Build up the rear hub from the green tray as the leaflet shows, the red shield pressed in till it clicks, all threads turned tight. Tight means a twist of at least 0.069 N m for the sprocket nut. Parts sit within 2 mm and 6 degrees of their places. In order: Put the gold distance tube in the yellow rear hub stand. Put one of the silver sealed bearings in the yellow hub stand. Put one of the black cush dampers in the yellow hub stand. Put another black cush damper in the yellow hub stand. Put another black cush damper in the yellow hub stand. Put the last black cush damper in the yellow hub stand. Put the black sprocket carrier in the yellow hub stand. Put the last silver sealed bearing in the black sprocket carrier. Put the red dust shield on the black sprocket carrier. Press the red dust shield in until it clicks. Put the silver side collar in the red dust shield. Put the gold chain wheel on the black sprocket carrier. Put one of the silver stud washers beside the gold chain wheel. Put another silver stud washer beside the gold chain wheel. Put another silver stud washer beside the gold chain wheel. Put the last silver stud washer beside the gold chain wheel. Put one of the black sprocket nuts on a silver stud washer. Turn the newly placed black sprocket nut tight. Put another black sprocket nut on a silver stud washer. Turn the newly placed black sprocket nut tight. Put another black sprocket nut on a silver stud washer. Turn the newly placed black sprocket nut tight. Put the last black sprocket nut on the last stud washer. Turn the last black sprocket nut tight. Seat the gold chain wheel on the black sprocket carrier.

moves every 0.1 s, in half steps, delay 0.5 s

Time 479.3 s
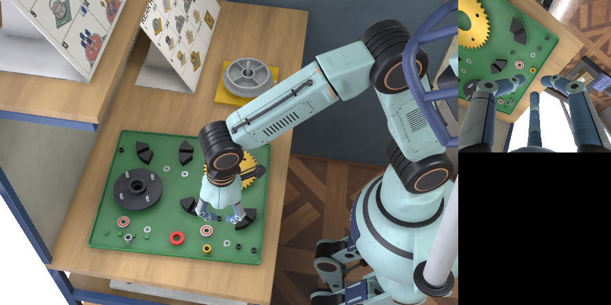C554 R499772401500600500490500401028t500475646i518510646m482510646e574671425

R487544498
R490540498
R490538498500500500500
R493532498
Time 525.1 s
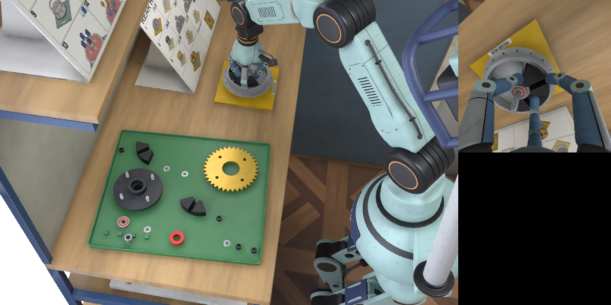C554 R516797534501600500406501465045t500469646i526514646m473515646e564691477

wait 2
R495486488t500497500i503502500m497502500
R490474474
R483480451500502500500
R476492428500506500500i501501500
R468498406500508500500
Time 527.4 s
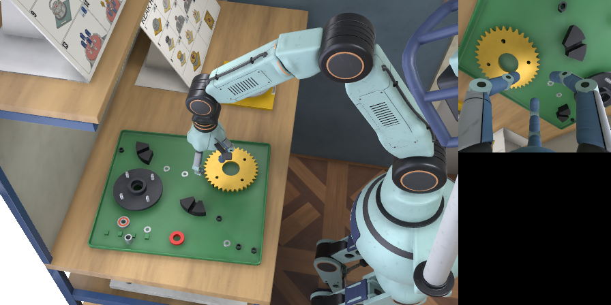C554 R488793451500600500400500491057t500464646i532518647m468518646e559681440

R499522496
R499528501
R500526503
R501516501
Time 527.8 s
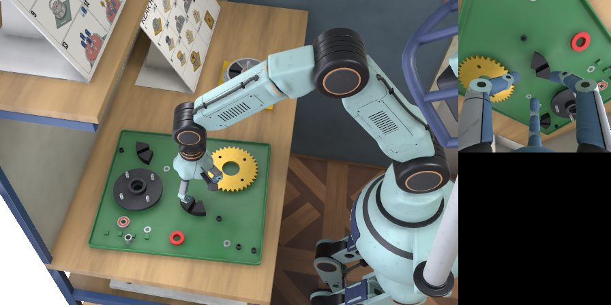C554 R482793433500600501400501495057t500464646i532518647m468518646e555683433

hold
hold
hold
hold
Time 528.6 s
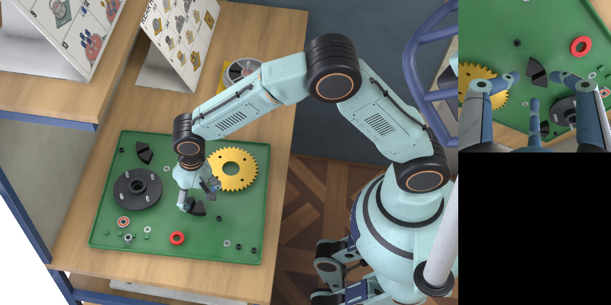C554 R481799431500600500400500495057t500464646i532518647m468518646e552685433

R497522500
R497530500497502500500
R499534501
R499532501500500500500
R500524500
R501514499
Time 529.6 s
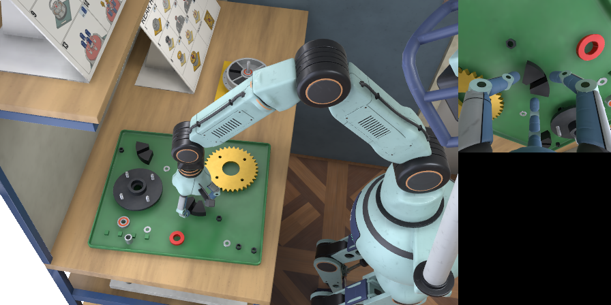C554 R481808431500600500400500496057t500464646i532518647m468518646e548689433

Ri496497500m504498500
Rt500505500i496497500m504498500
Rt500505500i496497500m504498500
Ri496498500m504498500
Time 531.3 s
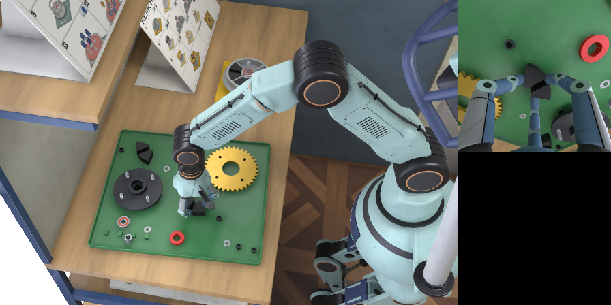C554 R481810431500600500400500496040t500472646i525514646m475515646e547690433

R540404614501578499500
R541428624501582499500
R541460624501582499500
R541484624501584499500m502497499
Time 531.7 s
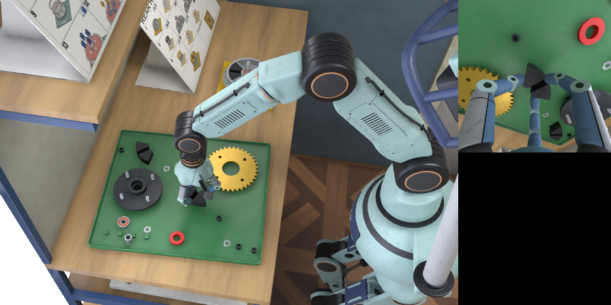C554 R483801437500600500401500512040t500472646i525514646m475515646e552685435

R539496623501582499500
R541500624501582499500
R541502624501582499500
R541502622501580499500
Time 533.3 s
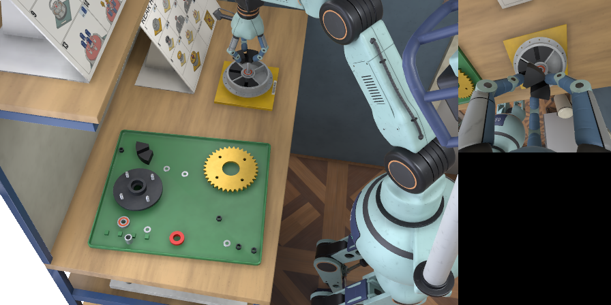C554 R516779543500600499583501556040t500472646i524513646m475514646e567690478

R499532499
R500514497
hold
R500500500
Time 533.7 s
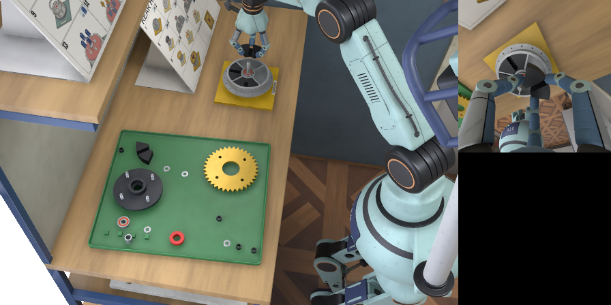C554 R518786552500600499594500535040t500472646i524513646m475514646e566696485

hold
hold
hold
hold
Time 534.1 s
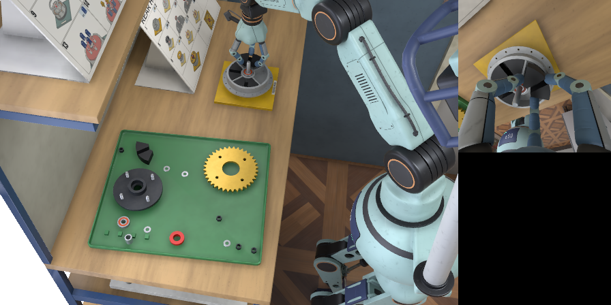C554 R518794552500600500594500535040t500472646i524513646m475514646e565698486

R500500500500502503500
R500502503500502506500
R501506501
R500510500
R500512500
R500512500
R500508500
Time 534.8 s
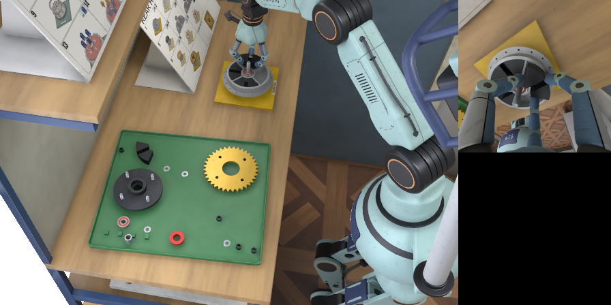C554 R518794552498600500594502534040t500472646i524513646m475514646e565698486

hold
hold
Ri499498499m502499499
Rt500501500i500499500m501500500
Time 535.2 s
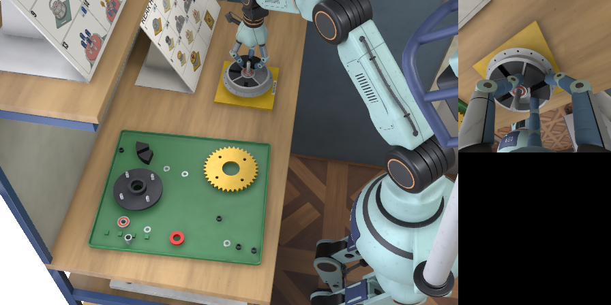C554 R518796552497600500594503534040t500472646i524513646m475514646e565698487

Rt500499500i501501500m499501500
Rt500497500i503502500m497501500
Rt500496500m496501500
Rm497501500
Rt500497500i502502500m499501500
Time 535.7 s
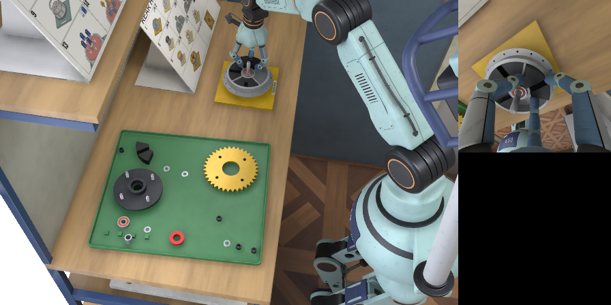C554 R518797552497600500594503534040t500472646i524513646m475514646e565699487

hold
hold
hold
hold
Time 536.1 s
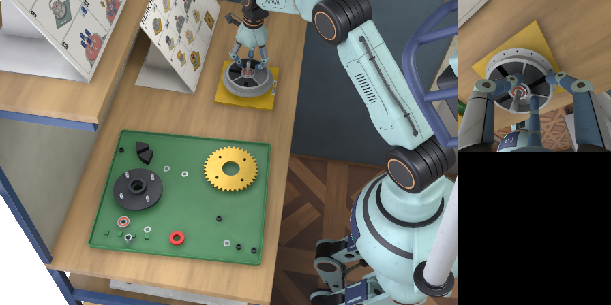C554 R518797552497600500594503534045t500470646i526515646m472515646e565699487

hold
R500484500
R497464497t500497500i503502500m497502500
R485440484
R469430468500498500500
R446448449
R426474429499496499500
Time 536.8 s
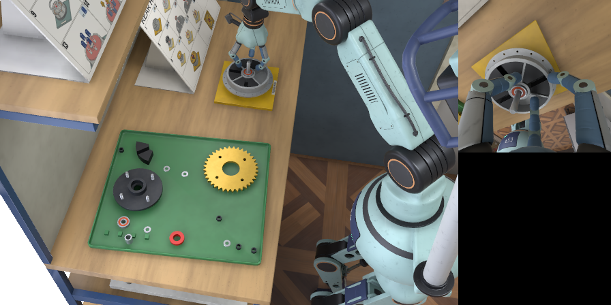C554 R518797552497600500594503534050t500467646i528517646m471516646e565699487

R415492415499496499500
R406498409500496500500
R407500406500494500500
R404500403500492500500
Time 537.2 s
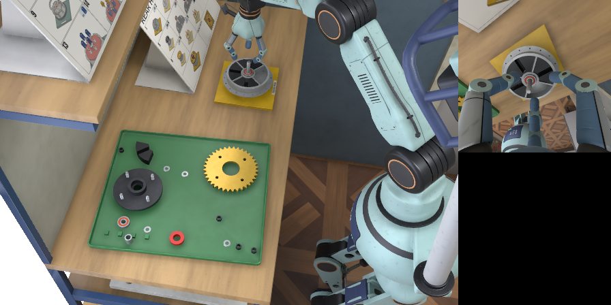C554 R514784547497600500594503535056t500464646i531518646m469518646e566694483

R404500406499492499500
R404502406499492499500
R404502406500492500500
R407500406500492500500
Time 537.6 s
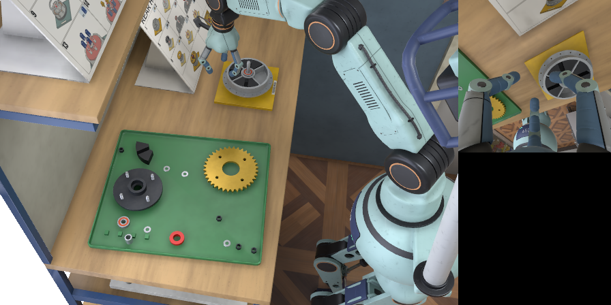C554 R495782528498600500593502538057t500464646i531518646m468518646e559693474

R405500405500494500500
R406500409500494500500
R419502420
R432508432499498501500
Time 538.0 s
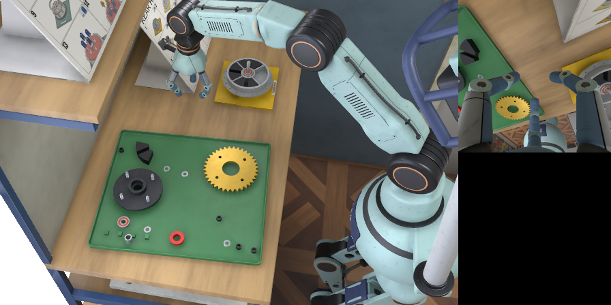C554 R473782506499600500590501544057t500464646i531518646m468518646e549698466

R450524453499498501500
R471544473500498500500
R487560488
R495566497
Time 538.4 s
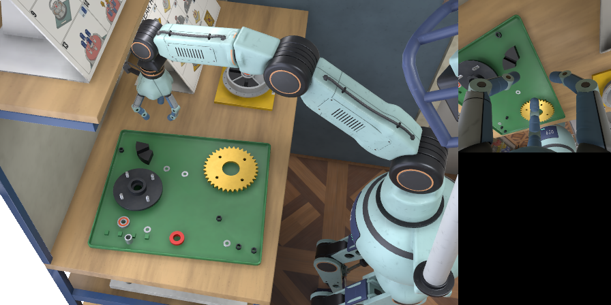C554 R453782485500600500588500548057t500464646i531518646m468518646e537709458

R500554500
R501536501
R500516500
R500504500
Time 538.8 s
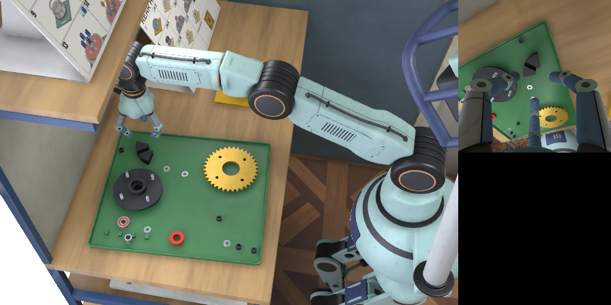C554 R444789475501600500587499549057t500464646i531518646m468518646e529723454

hold
hold
hold
hold
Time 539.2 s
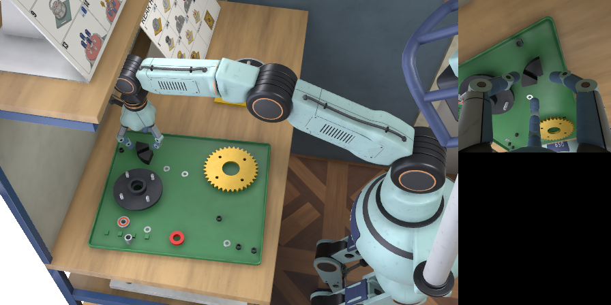C554 R444799475500600500587500549057t500464646i531518646m468518646e528726454

hold
R500504500
R499512499
R500522497
R500530497
R499534499
R499534499
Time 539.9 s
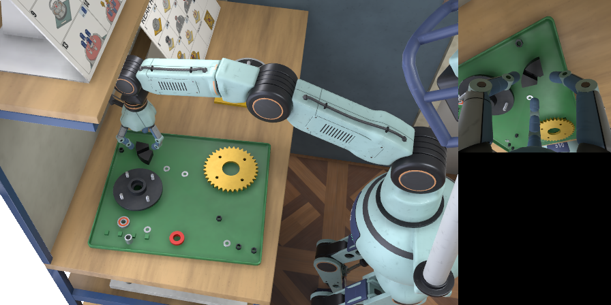C554 R444799475500600500587500549057t500464646i531518646m468518646e528726454

R500526500
R500514500
hold
hold
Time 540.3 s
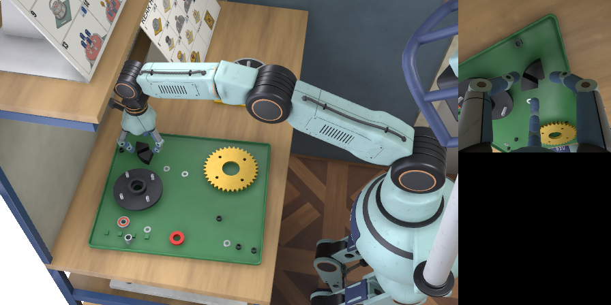C554 R444804475500600500587500549057t500464646i531518646m468518646e527727453

R500500500t500505500i496498500m504498500
hold
Ri496498500
Rt500505500i497498500m504498500
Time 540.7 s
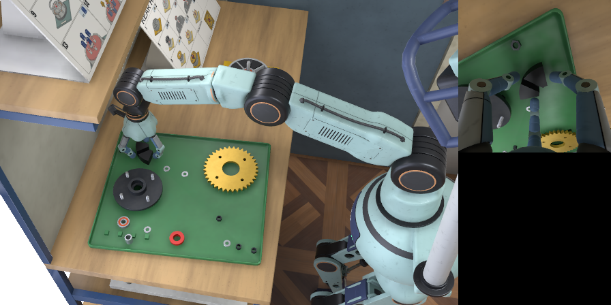C554 R444809474500600500587500549057t500464646i531518646m468518646e527729454

Rt500505500i497498500m504498500
Ri497498500
Rt500505500i497498500m504498500
Rt500501500i500499500m500499500
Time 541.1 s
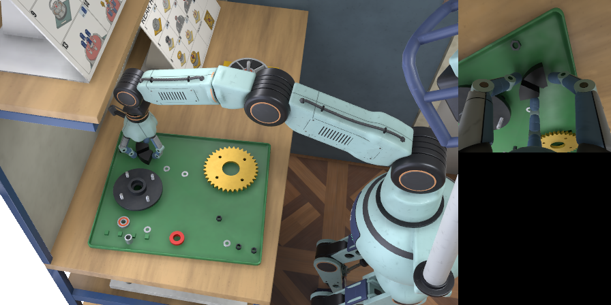C554 R444810474500600500587500549050t500468646i528517646m471517646e527729454

Rt500503499i496498499m504497499
hold
Rt500504499i495497499m505497499
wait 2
R509482508500490500500
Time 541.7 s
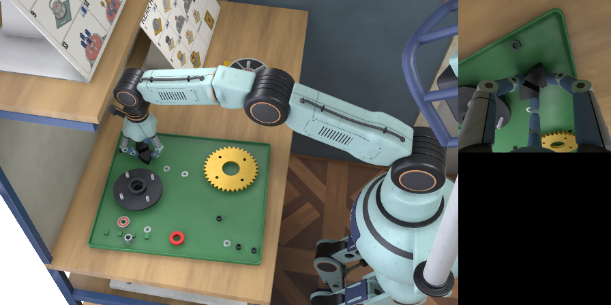C554 R444810474500600500587500549042t500473647i526515647m474515647e527729454

R522460516500480500500
R541430531499464501500
R558406545500446500500
R578394562500432500500
R590400572499424499500
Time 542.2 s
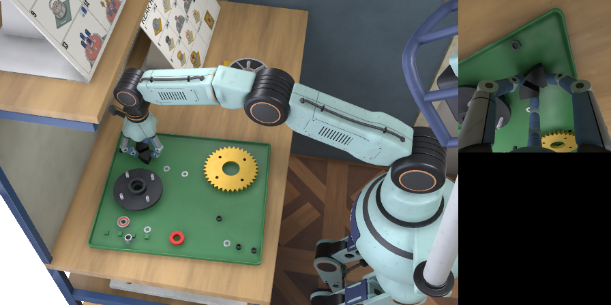C554 R444810474500600500587500549040t500473647i525515647m475515647e527729454

R596430575499422499500
R599458578500418500500
R597484577501420499500
R599496578501420499500
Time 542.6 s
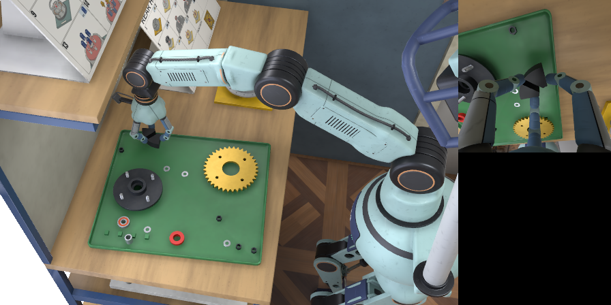C554 R452796481499600500571500571040t500473647i525515647m475514647e534714456

R597500577500420497500
R599500578501418499500
R599500578500418500500
R599500576500418500500
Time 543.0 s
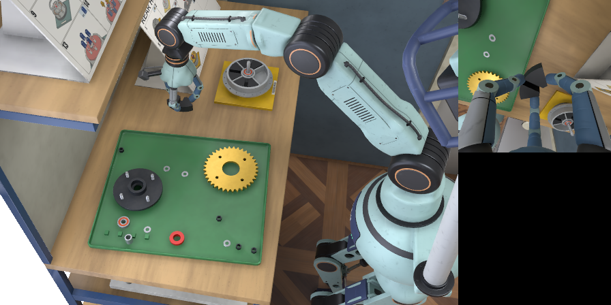C554 R472780498499600500519500598040t500473647i525515647m475514647e549695460

R596500575501418499500
R592500574501420499500
R581500565501428499500
R565504552501438499500
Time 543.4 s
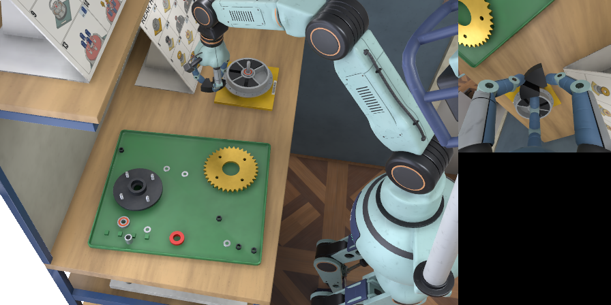C554 R493779515499600500459499591040t500473647i525515647m475514647e560688465

R543516534501456499500
R527532522501472499500
R511550509501488499500
R503562503
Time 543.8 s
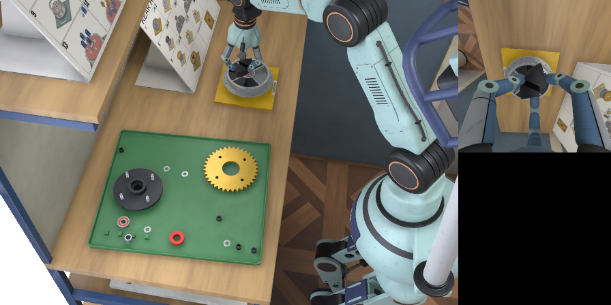C554 R514779533498600500414498551040t500473647i525515647m475514647e569684471

R499552499500500500500
R499532499
R501514499
R500504500
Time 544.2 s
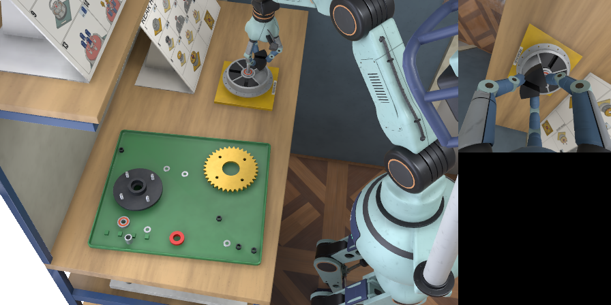C554 R525783541498600500402498518040t500473647i525515647m475514647e572685476

hold
hold
hold
hold
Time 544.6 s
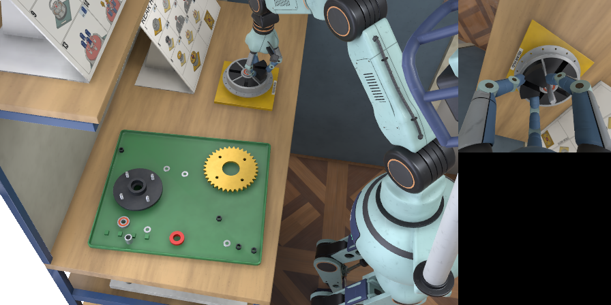C554 R525794542499600500401499517039t500474647i524515647m475514647e570689479

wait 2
R501500499i497497499
R503500500501500499500
R503500500
R501506499
R501510499
R500514500
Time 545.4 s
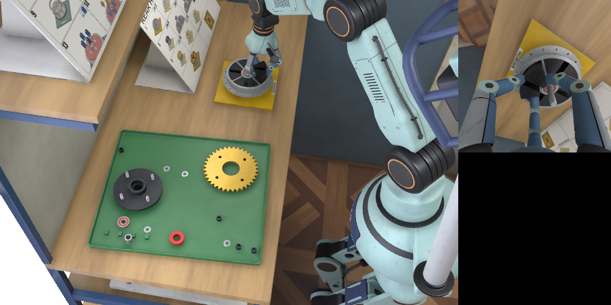C554 R525794542499600500401499517039t500474647i524514647m475514647e569689479

R500514500
R500508500
hold
hold
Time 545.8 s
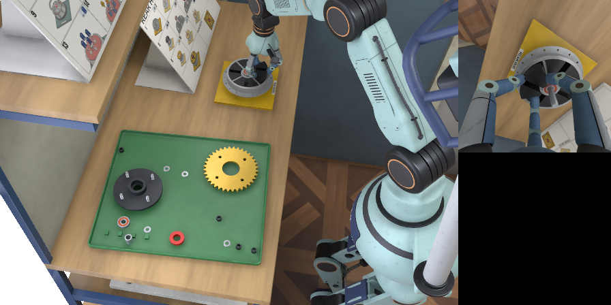C554 R526795542499600501401499517039t500473647i525514647m476514647e569689479

Rt500502499i498499499m501499499
R500502500t500501500i499500500m500500501
Rt500498500i502501500m498501500
Rt500496500i504502500m496502500
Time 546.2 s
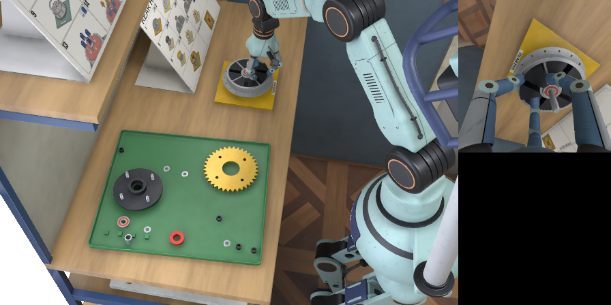C554 R526797542499600501401499517039t500473647i525514647m476514646e569689479

Rt500493500i505503500m495503500
R500498500m496502500
Rt500497499i501501500m498501500
hold
R500498500
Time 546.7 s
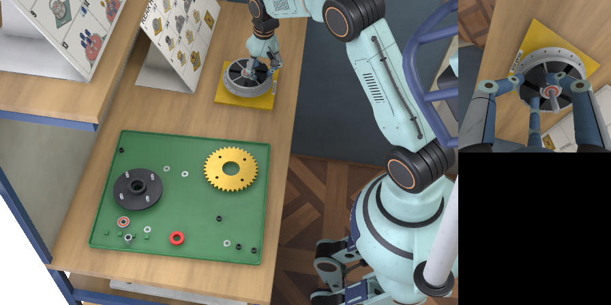C554 R526797542499600501401499517042t500472647i526514647m475515647e569689479

R500484500
R497464497t500497500i503502500m497502500
R487438485
R472422469
R454436448i501501500
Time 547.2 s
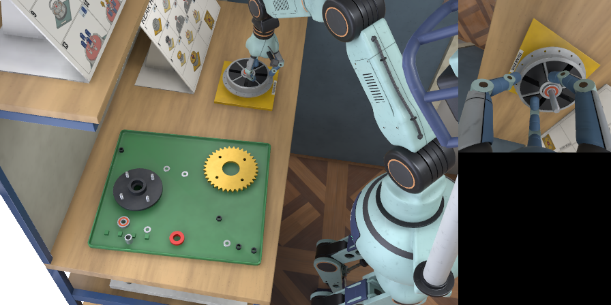C554 R526797542499600501401499517051t500466646i530517647m471517646e569689479

R441466430
R427488415499498499500
R418496407
R414500403500498500500
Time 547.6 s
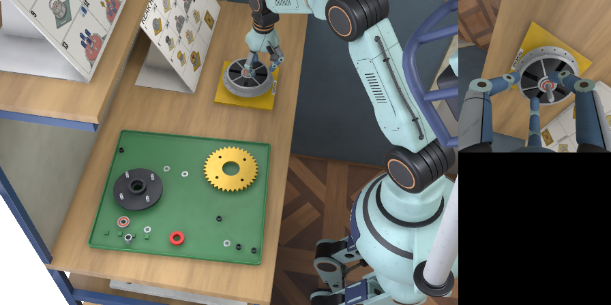C554 R525789540499600501401499517055t500464646i531518647m469518646e570686476

R413500401
R415500404499498501500
R414500403497496500500
R415502404497496500500
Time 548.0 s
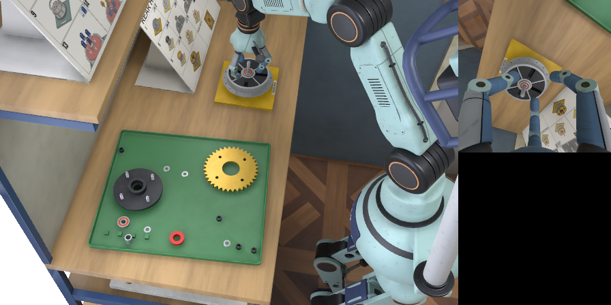C554 R512780525500600501401499516058t500463646i532518647m468519646e568682467

R415502404499496501500
R417500403
R417500403499498501500
R417502406499496501500
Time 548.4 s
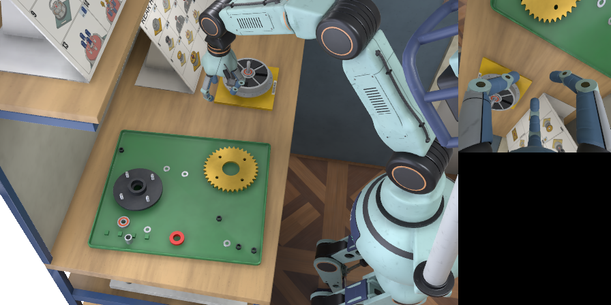C554 R494780503500600502401500515058t500463646i532518647m468519646e562683459

R415502404
R415500404500498500500
R418500407
R427502418
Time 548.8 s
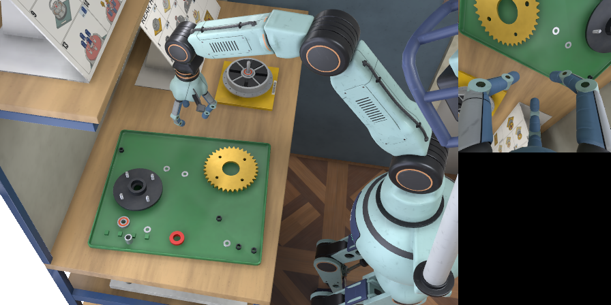C554 R475780481500600501401500513058t500463646i532518647m468519646e552688452

R439504431499498501500
R460516455
R475532472
R488550489
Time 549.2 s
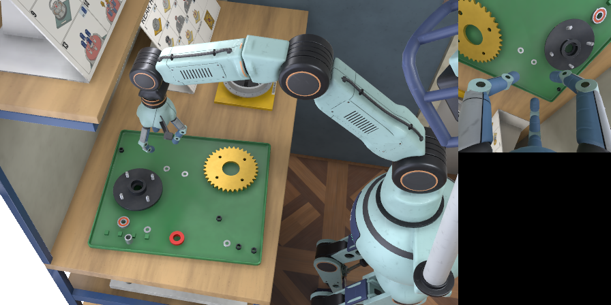C554 R457780459501600501401500510058t500463646i532518647m468519646e540699444

R496562498
R499552501
R501534501
R501516501
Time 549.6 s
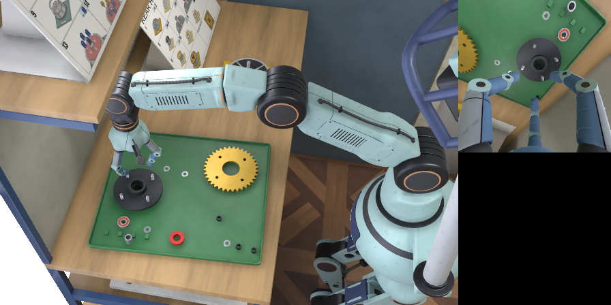C554 R444781443501600501400501509058t500463646i532518647m468519646e530713438

hold
hold
hold
hold
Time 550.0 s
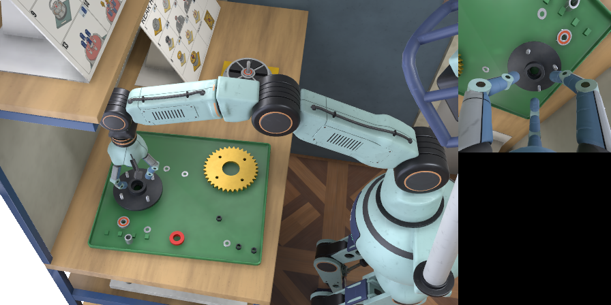C554 R442793441501600500400501509058t500463646i532518647m468519646e528718437

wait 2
R499504499
R500510497
R501522499500502500500
R500530500
R500534500
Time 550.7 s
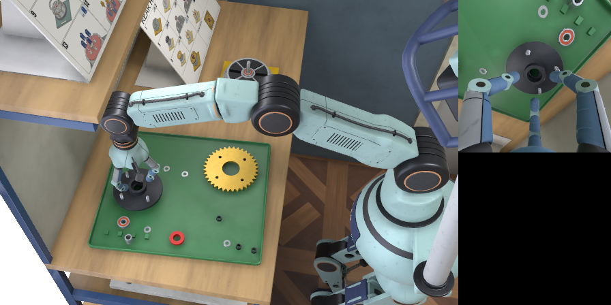C554 R443795442500600500400500509058t500463646i532518647m468519646e528718437

R500532500
R501524499
R500514500
hold
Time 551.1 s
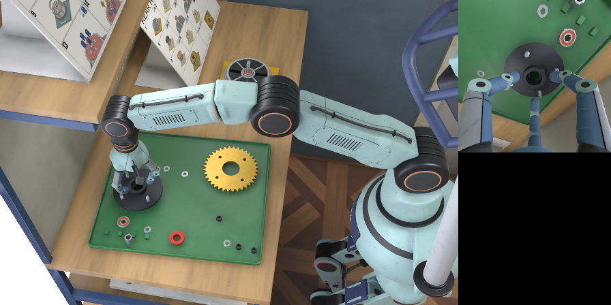C554 R443798441500600500401500510058t500463646i532518647m468519646e528718437

hold
Rt500504500i495498500m504497500
hold
Rt500504500i496497500
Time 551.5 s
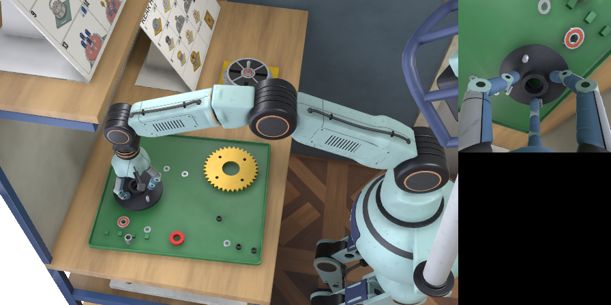C554 R443804441500600500401500510058t500463646i532518647m468519646e527720437

Rt500504500i496497500m504498500
Rt500504500i496497500m504498500
Rt500504500i496498500m504498500
Rt500499500i498499500m499500500
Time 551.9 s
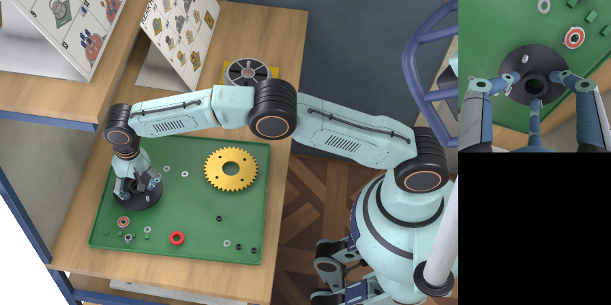C554 R443805441500600500401500510054t500465646i530518647m470518646e527721437

Rt500508497i488493495m511493495
Rt500518493i477487488m523487489
Rt500526489i470482482m531482482
Ri471483483m530483483
hold
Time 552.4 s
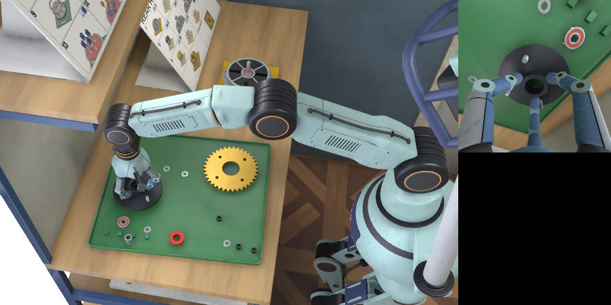C554 R443804441500600500401500510045t500468647i526515647m473515647e527721437

hold
R508482509
R517460522
R533426543
R550400563499502501500
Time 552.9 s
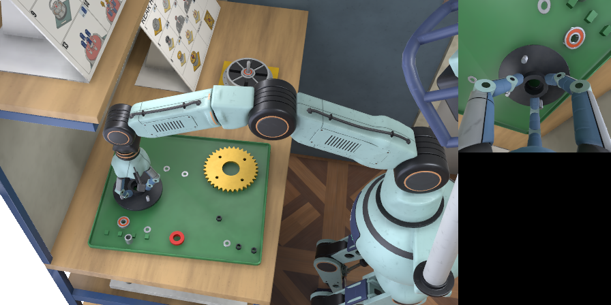C554 R443805441500600500401500510041t500471646i524514646m475515646e527721437

R566392583
R576400598
R579432601i471484483m528481483
R580462603501502499500
